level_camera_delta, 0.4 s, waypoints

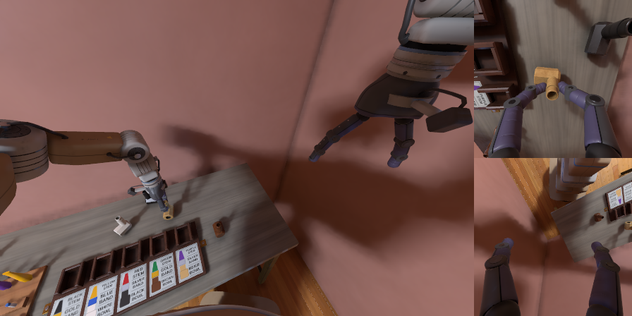R 226 207 224, 0 100 0, -99 0 10, 126, tips 0 -74 146, 0 74 147. L -294 582 350, 0 100 0, -37 0 93, 15, tips 0 15 145, 0 -16 146. Base. Head 6 43. Camera 655, 0 68 73, 100 0 0

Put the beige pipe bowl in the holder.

R500500500i500500500 L535459462500497500485t500485493i500522490
